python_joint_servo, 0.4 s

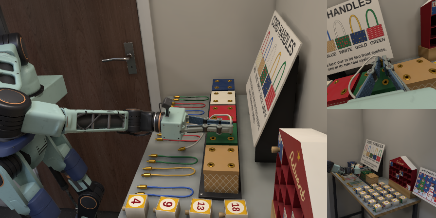R joints 61 97 60 110 -31 -56 118, 715 -61 130, 100 0 -7, 0 -100 -2, 10. Torso joints 413. Base. Camera 725 -816 584, -22 86 -45, 98 19 -11
arm.servo_j([1.070, 1.699, 1.055, 1.913, -0.540, -0.976, 2.064])
arm.gripper.move(0.010)
torso.move(0.413)
base.move(0.000, 0.000, 0.000)

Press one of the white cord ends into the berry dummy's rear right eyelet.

arm.servo_j([1.066, 1.726, 1.040, 1.890, -0.572, -0.976, 2.076])
arm.gripper.move(0.000)
